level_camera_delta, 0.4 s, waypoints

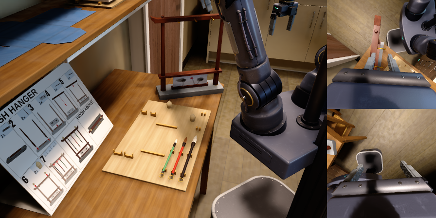R 539 459 1311, 0 100 0, 86 0 51, 110. L 164 303 1135, 37 92 12, 26 2 -96, 35. Base. Camera 1498, 0 57 82, 100 1 0

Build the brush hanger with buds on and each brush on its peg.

R500500499500500500500 L490550420504482498500 B500500500
